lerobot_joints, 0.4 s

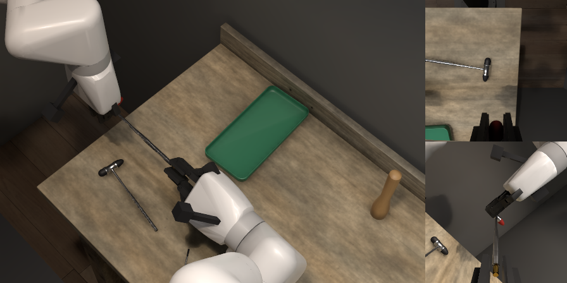R joints 14 0 -8 145 95 88 166, 418 -53 1008, 1 100 2, 66 -2 75, 13. L joints 66 -22 -32 124 -12 75 -140, 397 144 1032, 0 0 -100, 0 100 0, 15. Camera 27 -536 2136, 36 37 -85, 71 -70 0
{"right_j1.pos": 13.9, "right_j2.pos": 0.0, "right_j3.pos": -8.4, "right_j4.pos": 144.7, "right_j5.pos": 95.5, "right_j6.pos": 87.7, "right_j7.pos": 166.2, "right_grip.pos": 15, "left_j1.pos": 66.2, "left_j2.pos": -21.6, "left_j3.pos": -31.7, "left_j4.pos": 124.2, "left_j5.pos": -11.6, "left_j6.pos": 74.9, "left_j7.pos": -140.5, "left_grip.pos": 16}

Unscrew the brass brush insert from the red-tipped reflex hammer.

{"right_j1.pos": 13.8, "right_j2.pos": 0.2, "right_j3.pos": -8.5, "right_j4.pos": 144.6, "right_j5.pos": 95.4, "right_j6.pos": 88.0, "right_j7.pos": 167.5, "right_grip.pos": 0, "left_j1.pos": 66.1, "left_j2.pos": -21.7, "left_j3.pos": -31.7, "left_j4.pos": 124.2, "left_j5.pos": -11.6, "left_j6.pos": 74.9, "left_j7.pos": -140.5, "left_grip.pos": 0}
